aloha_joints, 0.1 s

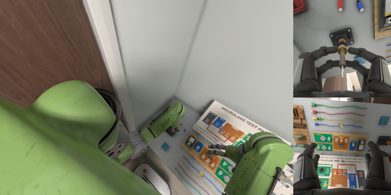R joints -1 -40 92 65 110 160 21, 417 -190 234, 0 0 -100, 0 100 0, 126, tips 18 -74 147, 18 74 147, -18 74 147, -18 -74 147. L joints -10 -22 62 59 138 123 -146, 458 131 85, 0 -1 -100, -39 -92 0, 22, tips 18 20 130, 18 -18 131, -18 -9 128, -18 12 128. Torso joints 810. Base. Camera 90 51 840, 48 43 -77, 66 -75 0
[-0.171, -0.379, 1.084, 1.027, 2.405, 2.141, -2.542, 0.18, 0.018, 0.020, 0.130, 0.018, -0.018, 0.131, -0.018, -0.009, 0.128, -0.018, 0.012, 0.128, -0.024, -0.698, 1.607, 1.131, 1.914, 2.787, 0.368, 1.00, 0.018, -0.074, 0.147, 0.018, 0.074, 0.147, -0.018, 0.074, 0.147, -0.018, -0.074, 0.147, 0.810, 0.000, 0.000, 0.000]

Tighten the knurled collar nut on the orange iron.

[-0.195, -0.348, 1.017, 1.086, 2.382, 2.177, -2.069, 0.24, 0.018, 0.022, 0.130, 0.018, -0.022, 0.130, -0.018, -0.020, 0.130, -0.018, 0.021, 0.130, -0.024, -0.698, 1.607, 1.131, 1.914, 2.787, 0.368, 1.00, 0.018, -0.074, 0.147, 0.018, 0.074, 0.147, -0.018, 0.074, 0.147, -0.018, -0.074, 0.147, 0.810, 0.000, 0.000, 0.000]
